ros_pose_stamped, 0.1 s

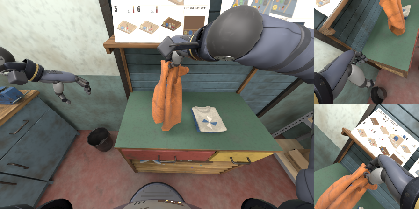R 490 -49 1253, 41 14 -90, 86 29 43, 0, tips 15 47 121, 18 61 125, 4 58 125, -12 54 122, -27 55 109. L 470 344 1123, 0 0 -100, -75 66 0, 68, tips 15 -5 124, 21 -88 125, 4 -88 125, -12 -89 121, -27 -90 109. Base. Head 0 47. Camera 130 0 1433, 68 0 -73, 0 -100 0
right_pose: {position: {x: 0.4899, y: -0.0490, z: 1.2529}, orientation: {x: 0.569, y: 0.792, z: 0.178, w: 0.128}}
right_gripper: {position: 0.0000}
right_thumb: {thumb_x: 0.0147, thumb_y: 0.0468, thumb_z: 0.1210}
right_index: {index_x: 0.0176, index_y: 0.0608, index_z: 0.1253}
right_middle: {middle_x: 0.0042, middle_y: 0.0580, middle_z: 0.1250}
right_ring: {ring_x: -0.0123, ring_y: 0.0537, ring_z: 0.1220}
right_little: {little_x: -0.0272, little_y: 0.0551, little_z: 0.1093}
left_pose: {position: {x: 0.4696, y: 0.3435, z: 1.1226}, orientation: {x: 0.414, y: -0.910, z: 0.000, w: 0.001}}
left_gripper: {position: 0.0678}
left_thumb: {thumb_x: 0.0152, thumb_y: -0.0055, thumb_z: 0.1241}
left_index: {index_x: 0.0209, index_y: -0.0884, index_z: 0.1250}
left_middle: {middle_x: 0.0042, middle_y: -0.0881, middle_z: 0.1253}
left_ring: {ring_x: -0.0122, ring_y: -0.0886, ring_z: 0.1215}
left_little: {little_x: -0.0275, little_y: -0.0903, little_z: 0.1087}
base: {forward: 0.0000, left: 0.0000, turn_left: 0.000}
head: {pan: -0.002, tilt: 0.819}

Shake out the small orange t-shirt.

right_pose: {position: {x: 0.4898, y: -0.0491, z: 1.2531}, orientation: {x: 0.569, y: 0.792, z: 0.178, w: 0.128}}
right_thumb: {thumb_x: 0.0197, thumb_y: 0.0747, thumb_z: 0.1043}
right_index: {index_x: 0.0196, index_y: 0.0384, index_z: 0.1161}
right_middle: {middle_x: 0.0049, middle_y: 0.0470, middle_z: 0.1200}
right_ring: {ring_x: -0.0123, ring_y: 0.0544, ring_z: 0.1220}
right_little: {little_x: -0.0270, little_y: 0.0551, little_z: 0.1094}
left_pose: {position: {x: 0.4706, y: 0.3382, z: 1.1225}, orientation: {x: 0.417, y: -0.909, z: 0.010, w: 0.010}}
left_thumb: {thumb_x: 0.0153, thumb_y: -0.0052, thumb_z: 0.1241}
left_index: {index_x: 0.0209, index_y: -0.0885, index_z: 0.1250}
left_middle: {middle_x: 0.0041, middle_y: -0.0887, middle_z: 0.1252}
left_ring: {ring_x: -0.0123, ring_y: -0.0883, ring_z: 0.1215}
